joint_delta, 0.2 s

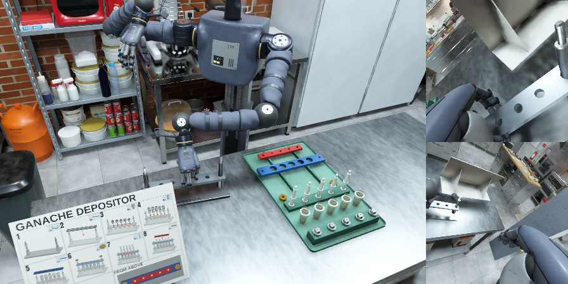R joints 88 73 -44 137 -92 103 -120, 380 -271 402, 0 0 -100, 100 0 0, 96, tips 15 -12 123, 21 106 124, 4 106 125, -13 107 122, -28 104 102. L joints 63 10 -78 76 27 -96 99, 610 50 74, -1 0 -100, -79 -61 1, 38, tips 15 -20 124, 23 -73 125, 6 -73 125, -10 -43 56, -22 -42 51. Torso joints 830. Base. Camera 1364 475 914, -74 -31 -60, -40 92 2

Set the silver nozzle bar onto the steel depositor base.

Rt500500500 L500499500498500501500487t501500500i499500500m500501500r500501500l501500500 B500500500
